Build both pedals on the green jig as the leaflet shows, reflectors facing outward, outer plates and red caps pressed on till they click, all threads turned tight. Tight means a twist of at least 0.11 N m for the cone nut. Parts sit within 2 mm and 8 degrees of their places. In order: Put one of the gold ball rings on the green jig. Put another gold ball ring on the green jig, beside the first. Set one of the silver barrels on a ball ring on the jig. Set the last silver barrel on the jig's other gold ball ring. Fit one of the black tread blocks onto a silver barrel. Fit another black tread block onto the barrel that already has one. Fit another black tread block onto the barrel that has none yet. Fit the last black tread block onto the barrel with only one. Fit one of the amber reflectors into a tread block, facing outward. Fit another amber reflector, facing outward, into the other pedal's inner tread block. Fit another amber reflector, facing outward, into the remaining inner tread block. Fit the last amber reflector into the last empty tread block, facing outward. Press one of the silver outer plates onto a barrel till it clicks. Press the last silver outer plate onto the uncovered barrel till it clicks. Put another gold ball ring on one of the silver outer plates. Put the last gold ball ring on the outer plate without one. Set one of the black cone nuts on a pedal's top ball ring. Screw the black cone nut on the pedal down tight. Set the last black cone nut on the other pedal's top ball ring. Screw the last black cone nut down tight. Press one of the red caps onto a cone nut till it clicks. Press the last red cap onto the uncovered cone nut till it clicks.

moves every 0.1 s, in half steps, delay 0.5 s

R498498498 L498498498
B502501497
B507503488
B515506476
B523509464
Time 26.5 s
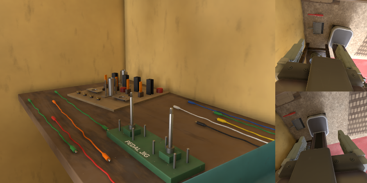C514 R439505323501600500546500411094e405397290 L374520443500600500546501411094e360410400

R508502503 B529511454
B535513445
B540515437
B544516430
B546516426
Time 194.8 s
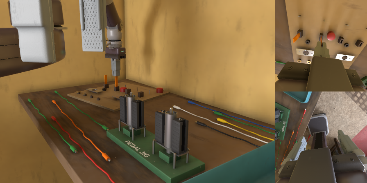C514 R484506314500600500471500404094e434401314 L476552535500600501571501430003e461457479

L544468404497506499500
L546474405497506499500
L546476405497506499500
L545478403
L544480401498504501500
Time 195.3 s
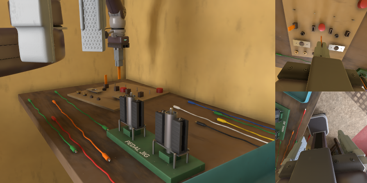C514 R484506314500600499471500404094e434401314 L482539524500600502569501428003e464441472

L544480401498506501500
L542480401
L539482400497504499500
L538482398497504499500
L536484399497504499500
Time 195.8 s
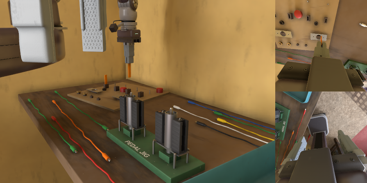C514 R484506314500600499471500404094e434401314 L494533498500600502566501425003e470426458

L531484398497504499500
L527484396497504499500
L520484393497504499500
L516484393497504499500
L510486392499504498500
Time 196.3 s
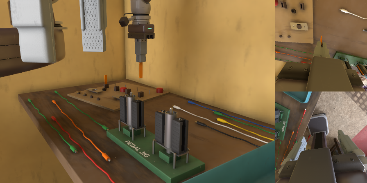C514 R484506314500600499471500404094e434401314 L506529471500600502562501422003e476417442

L503486392
L496486392498502501500
L490488393497504502500
L481490394496504500500
L471492398497504499500
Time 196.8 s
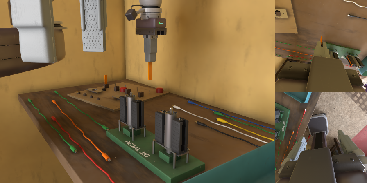C514 R484506314500600499471500404094e434401314 L513525443500600502560501420003e478411425

L463502403497504499500
L457514413497504499500
L469524444
L484526475
L495518492
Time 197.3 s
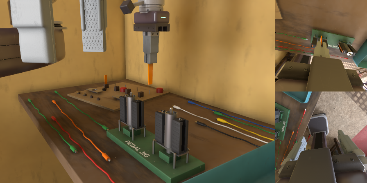C514 R484506314500600499471500404094e434401314 L510522414500600502557501418003e474407410

L499506498
hold
hold
hold
hold
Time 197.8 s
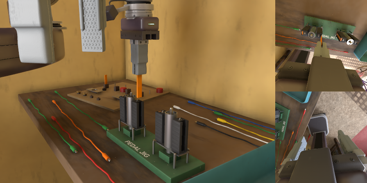C514 R484506313500600500471500404094e434401314 L503527398500600501555501417003e473407401

hold
L498500501
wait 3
L498502504498496501500
L498504504498494501500
L498506504498494501500
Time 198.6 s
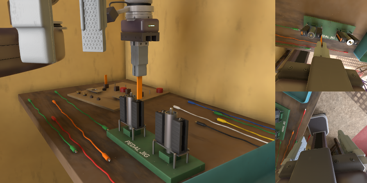C514 R484506314500600500471500404094e434401314 L503528398501600501555500417003e473408401

L498508504
L498510501
L500508500
hold
hold
hold
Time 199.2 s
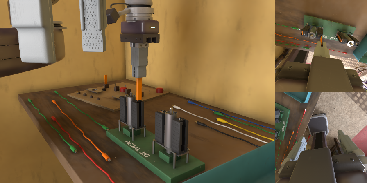C514 R484506314500600500471500404094e434401314 L503529399500600500558500419003e475408402

L497498499
L497492499
L500488500
L500486500
L497490499
hold
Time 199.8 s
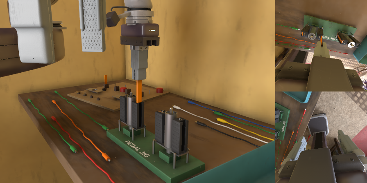C514 R484506314501600500471500404094e434401314 L503530399500600499558500419003e476409402

hold
hold
L498506501500498500500
L497510499
L499512498500498500500
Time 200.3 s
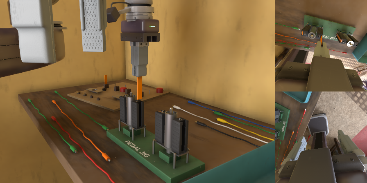C514 R484506314500600500471500404094e434401314 L503528399500600499558500419003e474408402

L500510500
hold
L498504501500500500500
hold
hold
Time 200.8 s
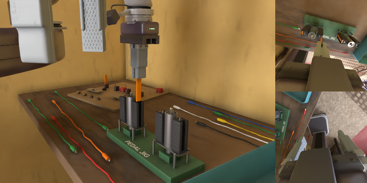C514 R484506314500600500471500404094e434401314 L503529399499600499559500419003e475409402

L498514501
L498526501
L498536501
L498540501
L498538501
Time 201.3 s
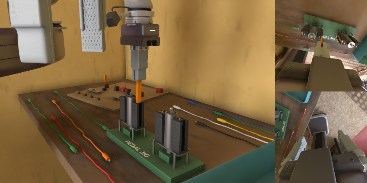C514 R484506314501600500471500404094e434400314 L503530399499600499560500420003e476409402

L497532499
L497522499
L498512501
L498504501
hold
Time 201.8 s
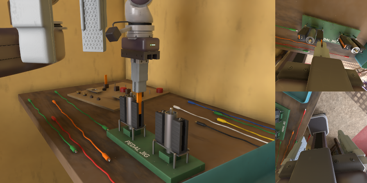C514 R484506314500600500471500404094e434401314 L503539399499600499560500420003e483415401

hold
L497500499500500500511
hold
L498498501
hold
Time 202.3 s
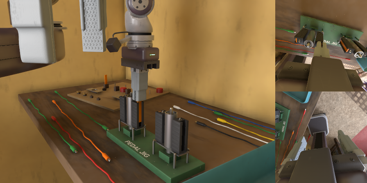C514 R484506314500600500471500404094e434401314 L503544399499600499560500420003e487419401

hold
hold
L499482498
L501462502
L512444523
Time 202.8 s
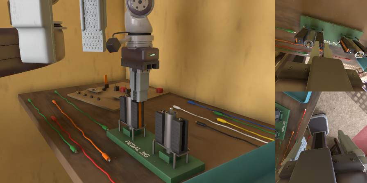C514 R484506314500600500471500404094e434401314 L503544399499600499560500420014e487419401

L525436548502498499506
L532450574503498498500
L536472595503498498500
L531490606503498498500
L521498609503496498500
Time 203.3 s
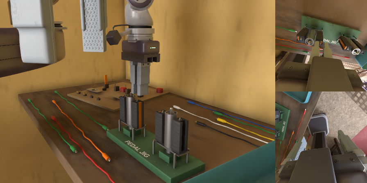C514 R484506314500600500471500404094e434401314 L504538400499600499559500420014e484416401

L508504611
L499506612506498499500
L492506611507498496500
L485506611505498497500
L476506609506496499500
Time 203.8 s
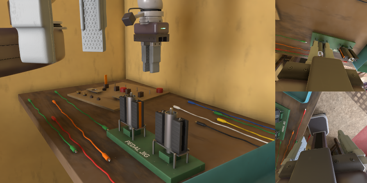C514 R484506314500600500471500404094e434401314 L512529423501600500561499421020e479411413

L472506610506496499500
L465506607505498497500
L460506605505498497500
L455508601505496497500
L451508602505496497500
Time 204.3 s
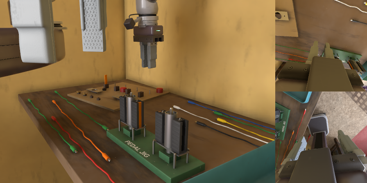C514 R484506314500600500471500404094e434401314 L511531454503600502563500422020e479414430

L448508601506498499500
L446508598506496499500
L444510594505496497500
L442510596505496497500
L442510596505496497500
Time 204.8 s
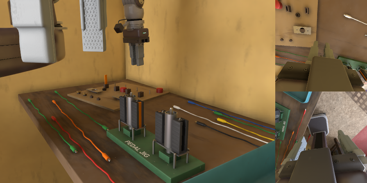C514 R484506314500600500471500404094e434401314 L500533482506600505565499424020e474419445

L440510597505496497500
L441512594507496496500
L442512596507496496500
L442512596507494496500
L442516596507494496500
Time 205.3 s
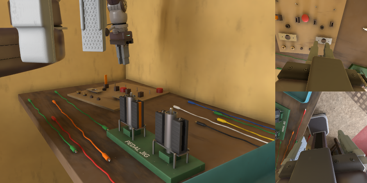C514 R484506314500600500471500404094e434401314 L486536509509599508567500426020e465426460

L446526591507496496500
L454534581505496497500
L471538551505496497500
L488536522
L496520505
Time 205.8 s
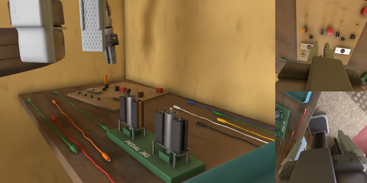C514 R484506314501600500471500404094e434401314 L470539535512599512570500429020e454439473

L499506498
hold
hold
hold
hold
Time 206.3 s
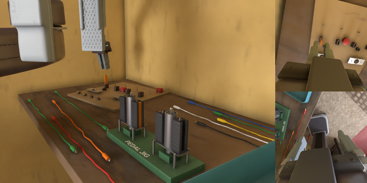C514 R484506314501600500471500404094e434400314 L462548550515598514572499431020e448457482

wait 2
L501496497
hold
L501498497
hold
L501504497
L502514496500502500500
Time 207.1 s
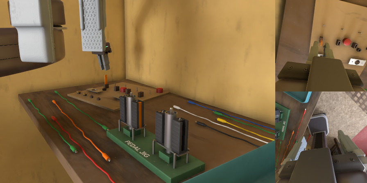C514 R484506314501600500471500404094e434401314 L462548550515598515572500431020e448458482

L502524496
L502532496
L501528497
L501516497
L501506497
hold
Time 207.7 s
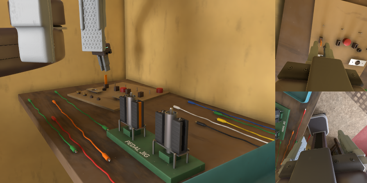C514 R484506314501600500471500404094e434401314 L462550550515598515572500430020e448459482

hold
L499498498501500502480
hold
L501496497500500500500
L501496497
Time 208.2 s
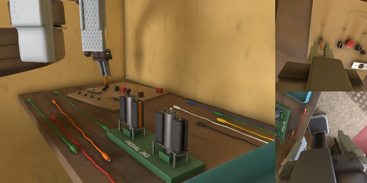C514 R484506314501600500471500404094e434401314 L462556550515598515572500430020e449464483

hold
hold
L499486498
L499472498
L501462497
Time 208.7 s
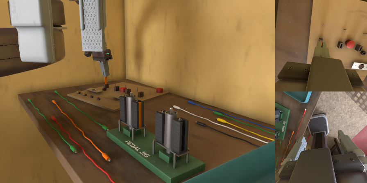C514 R484506314501600500471500404094e434401314 L462556550514598515572500430003e449464482

L502456492
L509448473
L520442450500502500500
L531448426498504501500
L539462407497504499500
L542474401497504499500
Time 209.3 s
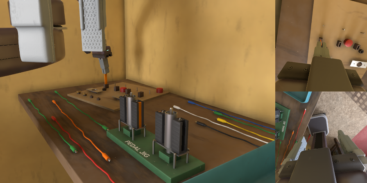C514 R484506314501600500471500404094e434401314 L462551550514598515572501430003e449460482

L542480398498504501500
L542482398498504501500
L543484400497504499500
L545484399494504501500
L544484397492506503500
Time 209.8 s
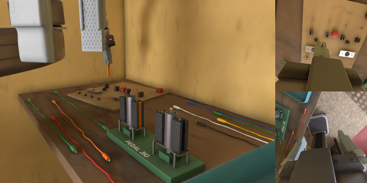C514 R484506314501600499471500404094e434401314 L469539535515598516570501429003e452439473

L544486397489506502500
L544486397489504505500
L542486398490504506500
L544484397490504506500
L544484397492504505500
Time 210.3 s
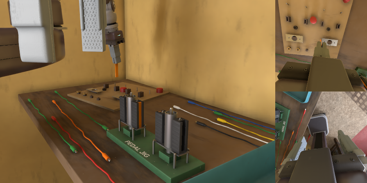C514 R484506314500600499471500404094e434401314 L480535511515598515568501427003e459424458

L542486398494504506500
L539486397495504508500
L539486397497502507500
L539486397500502504500
L538486398502504503500
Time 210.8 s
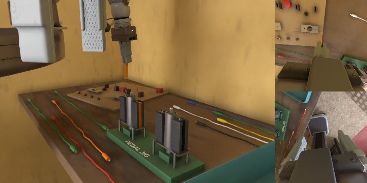C514 R484506314500600499471500404094e434401314 L493530480510599506565498424003e467416444

L535488398502504503500
L532488397503502501500
L530488394503504498500
L528488395505504497500
L527486396504504495500
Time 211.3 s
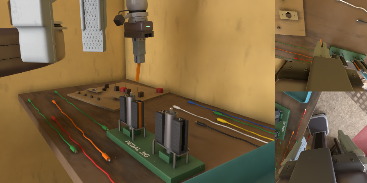C514 R484506314500600499471500404094e434401314 L505527453504600506563502422003e474410428

L524486395502504492500
L523488394501504490500
L522488392500504488500
L522486392499504487500
L517486392497504488500
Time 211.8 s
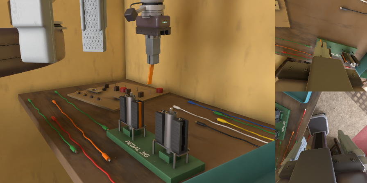C514 R484506314500600499471500404094e434401314 L514524425504599512561507421003e476408411

L516490391496504493500
L516496391496504498500
L514512399497504499500
L512530410497504499500
L506538442
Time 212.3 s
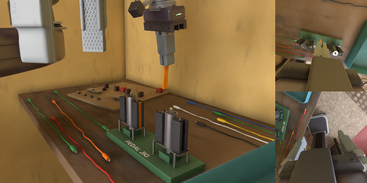C514 R484506314500600500471500404094e434401314 L521520396514598514558504419003e473408397

L501536476
L500522496
hold
L498498501
hold
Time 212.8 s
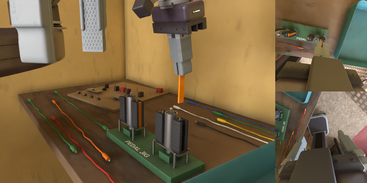C514 R484506313500600500471500404094e434401314 L526522368517598513556501417003e477413384

hold
L498506501
L496512505498500501500
L496512505
L497510502
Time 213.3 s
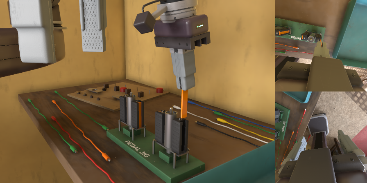C514 R484506314500600500471500404094e434400314 L526527365518598512555500417003e480416381

hold
hold
hold
hold
L498500501
